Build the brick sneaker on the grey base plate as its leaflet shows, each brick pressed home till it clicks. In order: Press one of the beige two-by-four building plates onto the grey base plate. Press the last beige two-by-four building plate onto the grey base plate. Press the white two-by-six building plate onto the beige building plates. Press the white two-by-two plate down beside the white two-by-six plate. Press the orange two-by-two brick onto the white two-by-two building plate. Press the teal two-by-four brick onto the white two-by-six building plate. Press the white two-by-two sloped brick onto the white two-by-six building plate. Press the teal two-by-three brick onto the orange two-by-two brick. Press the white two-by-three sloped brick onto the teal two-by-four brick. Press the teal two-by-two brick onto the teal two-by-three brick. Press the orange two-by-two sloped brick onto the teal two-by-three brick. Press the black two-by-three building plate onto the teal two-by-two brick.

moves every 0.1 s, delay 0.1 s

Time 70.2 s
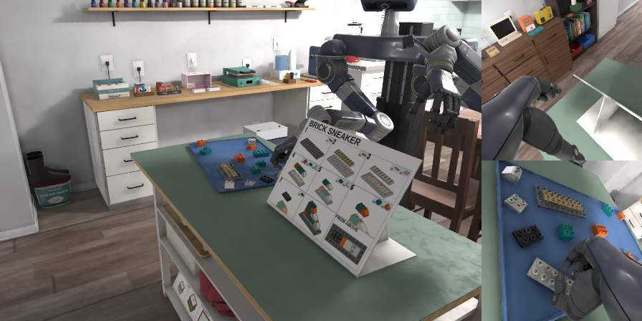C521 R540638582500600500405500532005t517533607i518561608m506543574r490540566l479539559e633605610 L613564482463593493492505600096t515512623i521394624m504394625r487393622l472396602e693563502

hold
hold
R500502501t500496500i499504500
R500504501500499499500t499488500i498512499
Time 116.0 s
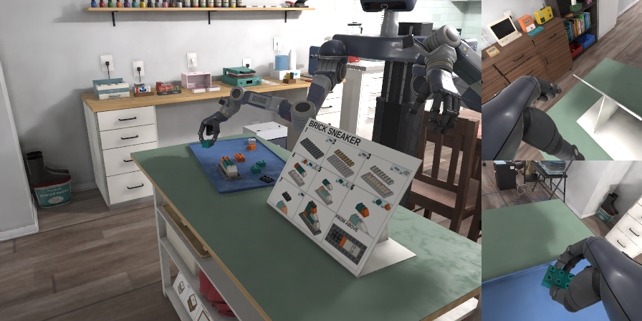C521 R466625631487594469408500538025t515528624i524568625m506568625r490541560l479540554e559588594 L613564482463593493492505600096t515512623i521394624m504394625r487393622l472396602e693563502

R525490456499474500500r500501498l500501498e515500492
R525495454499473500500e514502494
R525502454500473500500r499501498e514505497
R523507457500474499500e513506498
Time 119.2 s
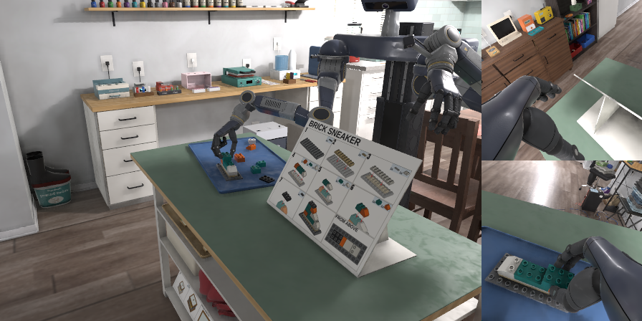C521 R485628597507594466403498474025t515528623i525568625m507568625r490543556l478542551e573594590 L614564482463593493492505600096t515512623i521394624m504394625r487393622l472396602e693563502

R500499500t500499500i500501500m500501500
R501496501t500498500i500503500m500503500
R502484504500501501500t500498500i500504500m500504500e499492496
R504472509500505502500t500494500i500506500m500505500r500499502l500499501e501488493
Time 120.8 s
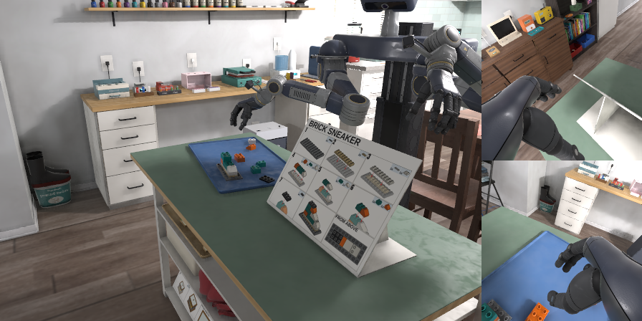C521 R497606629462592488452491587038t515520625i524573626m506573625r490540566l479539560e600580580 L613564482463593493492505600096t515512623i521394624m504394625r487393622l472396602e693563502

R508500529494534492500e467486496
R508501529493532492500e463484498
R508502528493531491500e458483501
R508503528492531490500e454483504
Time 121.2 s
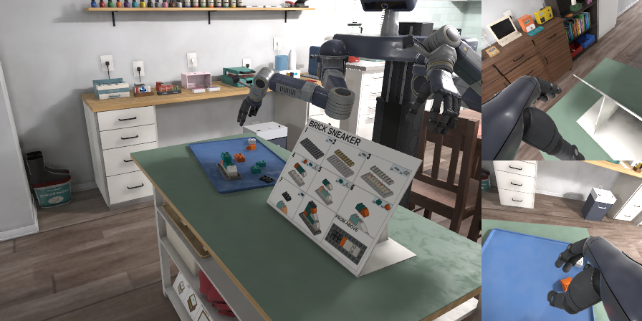C521 R501606641469595497501504600038t515520625i524573626m506573625r490540566l479539560e587574579 L613564482463593493492505600096t515512623i521394624m504394625r487393622l472396602e693563502

R507504529491531490500e448482510
R507505530491531489500e445482516
R508508530490531488500e446484521
R508509529490531488500e446486528
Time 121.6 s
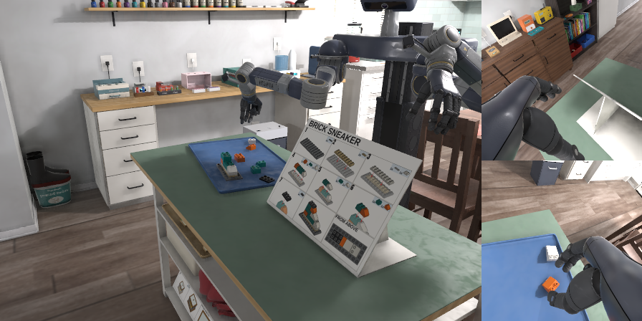C521 R505609654483598495549512586038t515520625i524573626m506573625r490540566l479539560e565566583 L613564482463593493492505600096t515512623i521394624m504394625r487393622l472396602e693563502

R507510528490530488500e449489533
R507512527491528489500e453490537
R508516527490529488500e454484544
R508520528490531488500e454477552
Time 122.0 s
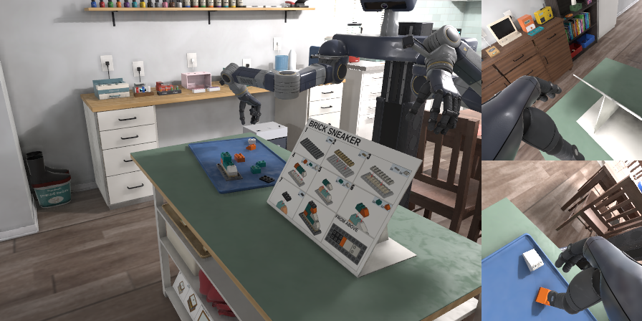C521 R509614665497599485584511553038t515520625i524573626m506573625r490540566l479539560e542560597 L613564482463593493492505600096t515512623i521394624m504394625r487393622l472396602e693563502

R507526527490531489500e460480559
R507531524491528490500e469491558
R505530516495517494500e482499540
R503525508e493506517
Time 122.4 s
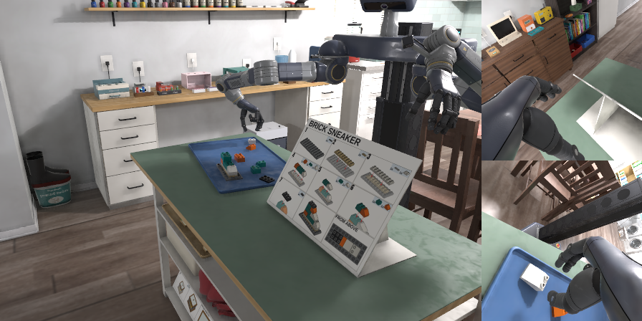C521 R512626675504596471599500511038t515520625i524573626m506573625r490540566l479539560e525553622 L613564482463593493492505600096t515512623i521394624m504394625r487393622l472396602e693563502

R502514502e498506505
R501504501500500501500
hold
R501499501
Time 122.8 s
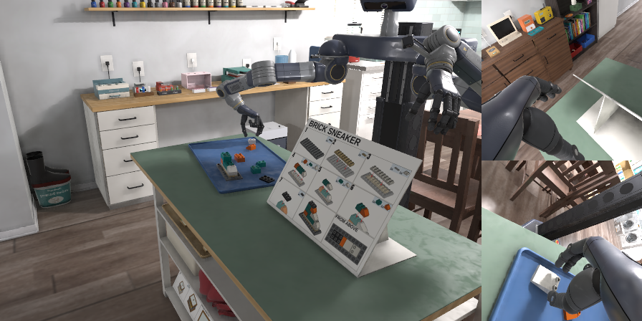C521 R512631676503596471600500510038t515520625i524573626m506573625r490540566l479539560e523555627 L613564482463593493492505600096t515512623i521394624m504394625r487393622l472396602e693563502

R501501500
R501507500
R501513500
R501514500
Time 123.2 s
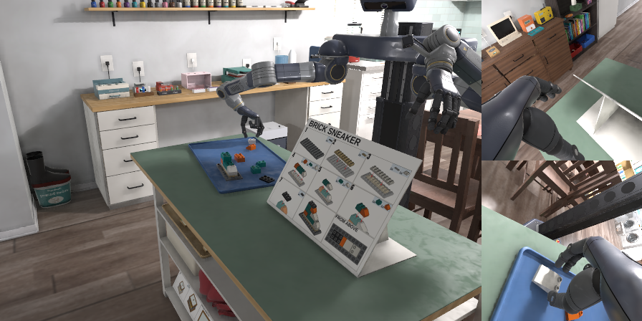C521 R512633676503596471600500510038t515520625i524573626m506573625r490540566l479539560e523556627 L613564482463593493492505600096t515512623i521394624m504394625r487393622l472396602e693563502

R501512500
R501506501
hold
Ri500501500
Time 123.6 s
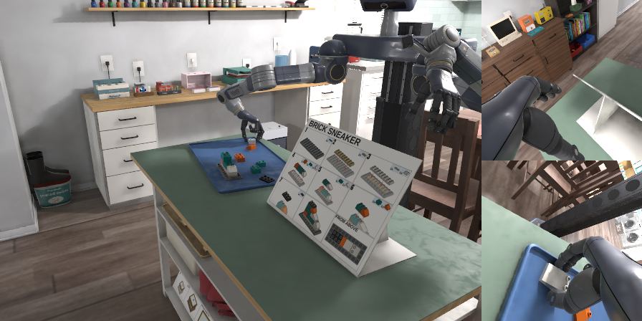C521 R512637676503596471600500510038t515520625i524572626m506573625r490540566l479539560e523559627 L613564482463593493492505600096t515512623i521394624m504394625r487393622l472396602e693563502

hold
Rt500505500i500495500m500496500
Rt500512500i500493500m500489500
Rt500505499i500497500m500498500
Rt502518495i499491498m500493497r500500498l500500498
Rt504533487i498484494m499486493r500500497l501500497
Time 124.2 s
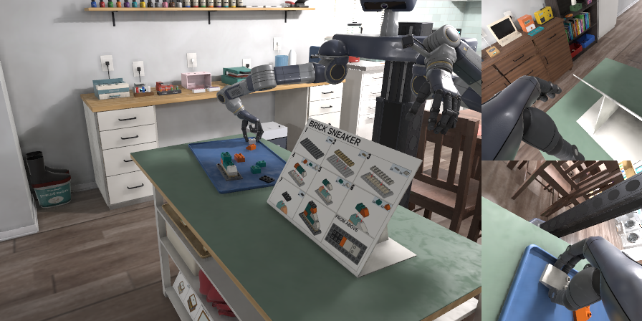C521 R512637676503596471600500510029t515525625i524568626m506568626r490540566l479539560e523559627 L613564482463593493492505600096t515512623i521394624m504394625r487393622l472396602e693563502

Rt505540482i497479492m499481491
R500498500r500500497l501501497
R500488496500498501500i497478492m499481492r500500497e502491493
R499477492500494504500l500500498e506481484
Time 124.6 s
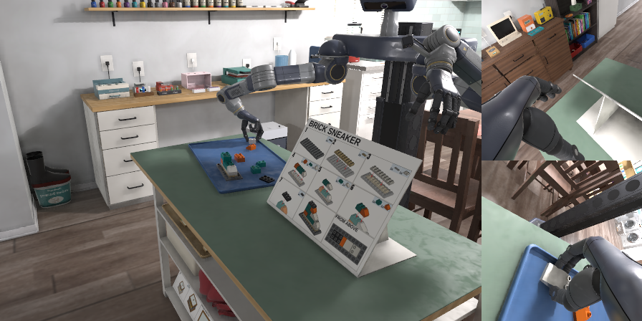C521 R512637676503596471600500510025t515528624i523568625m506568624r490540563l479539556e523559627 L613564482463593493492505600096t515512623i521394624m504394625r487393622l472396602e693563502

R498475486500485511500r500500497l500500498e515475467
R497478480501476518500e525476453
R497482477501472520500r500501497l500501498e533477449
R497486476502471519500e536478455
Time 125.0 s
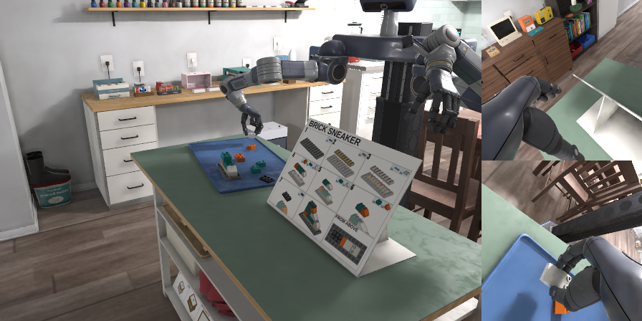C521 R511627670494596471594516531025t515528624i523568625m506568624r490540559l479540554e529549614 L613564482463593493492505600096t515512623i521394624m504394625r487393622l472396602e693563502

R496489476503471518500e539482459
R496490476503472517500t504539482r500501499l500501499e540485464
R495491474504472517500e542486469
R494492472505471516500
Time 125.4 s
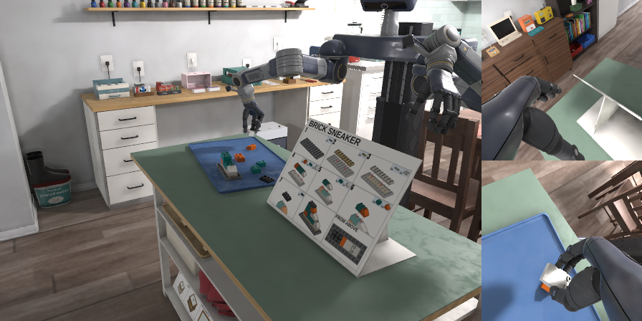C521 R508622658480593469563537568025t515528624i523568625m506568624r490541557l478541552e546540595 L613564482463593493492505600096t515512623i521394624m504394625r487393622l472396602e693563502

R494492469506469515500r500501499l500501499
R493493468506467515500e546493479
R492494468506468514500e541492485
R492495469507470512500e537493489
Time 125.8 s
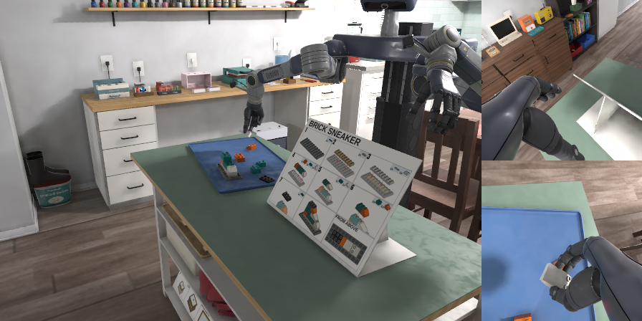C521 R505618644474590465515539591025t515528624i523568625m506568624r490542556l478542551e566536584 L613564482463593493492505600096t515512623i521394624m504394625r487393622l472396602e693563502

R492495468508469511500e533498492
R491496466508468510500e532511490
R491497466508468509500e526515492
R491497466508468508500e519509496
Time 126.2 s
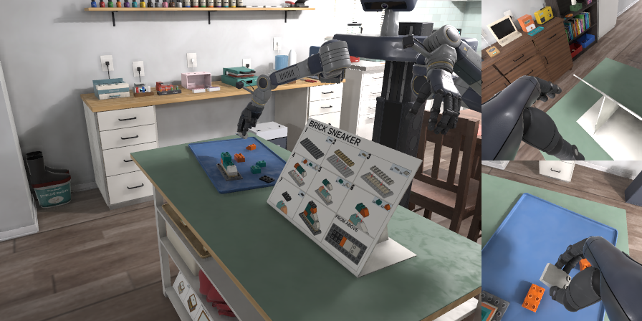C521 R501616629476590463464527589025t515528624i523568625m506568624r490542556l478542551e582536580 L613564482463593493492505600096t515512623i521394624m504394625r487393622l472396602e693563502

R490497466509467507500e516509496
R490498465511466506500e514512496
R490499464513466505500e510516497
R490500465514466503500e506518497
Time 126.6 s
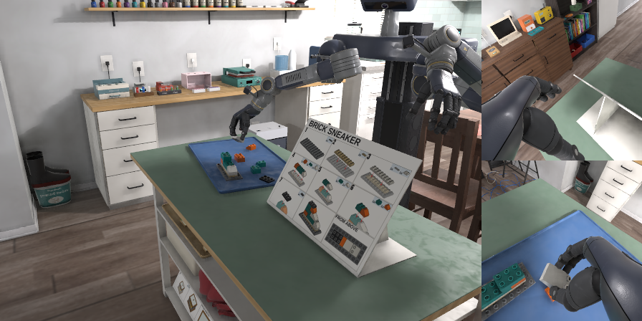C521 R497615614484593467423509563025t515528624i523568625m506568624r490542556l478542551e589541578 L613564482463593493492505600096t515512623i521394624m504394625r487393622l472396602e693563502

R490501467515469502500e503518498
R491502470516472501500e504514498
R492502470519472500500e502513499
R493504470522473500500e503516499
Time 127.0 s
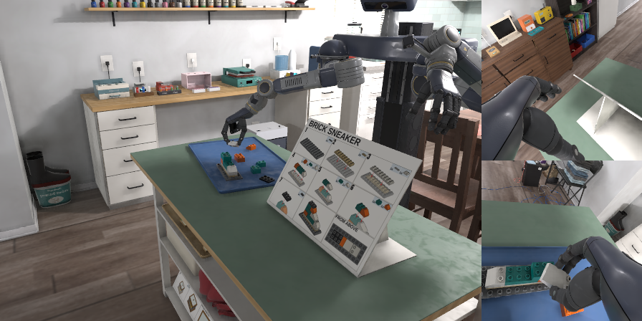C521 R493616599494599485402497520025t515528624i523568625m506568624r490542556l478542551e592548577 L613564482463593493492505600096t515512623i521394624m504394625r487393622l472396602e693563502

R493506472525475500500
R494508474525477500500
R496510480518484501500
R497511488509491501500t503538482r499501499
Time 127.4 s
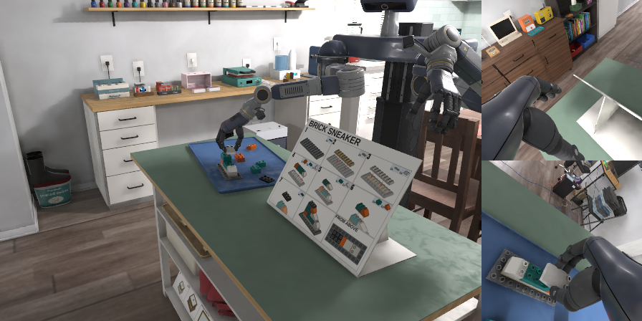C521 R490619587494598520402498479025t515528624i523568625m506568624r490542556l478542551e594556576 L613564482463593493492505600096t515512623i521394624m504394625r487393622l472396602e693563502

R499507495503496501500
R500502500
R500500501500500500500
hold
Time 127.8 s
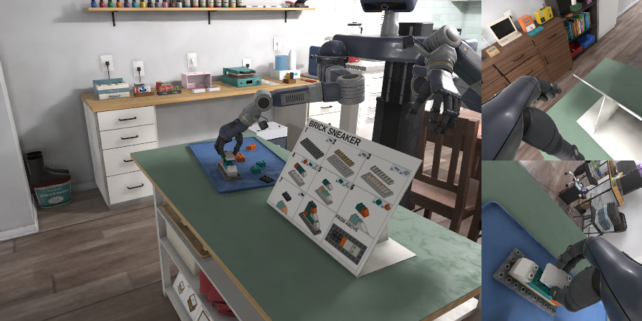C521 R489622584491596528404499471025t514528624i523568625m506568625r490543556l478542551e594561576 L613564482463593493492505600096t515512623i521394624m504394625r487393622l472396602e693563502

hold
R501505503498502501500
R502511504497503503500
R501510503e501505501
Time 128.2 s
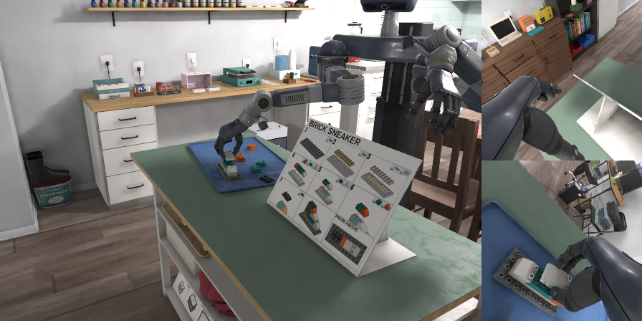C521 R489623584491596527404499472025t514528624i523568625m506568625r489543556l478542551e594562576 L613564482463593493492505600096t515512623i521394624m504394625r487393622l472396602e693563502

R500506502499500501500
R500504502
hold
R500500502
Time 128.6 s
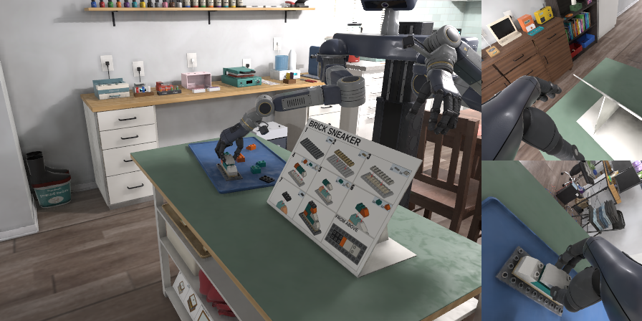C521 R489626584489596526404496473025t513528624i523568625m506568625r489543556l478542551e595563577 L613564482463593493492504600096t515512623i521394624m504394625r487393622l472396602e693563503

hold
hold
R500500502499501499500
R500500502499501498500
hold
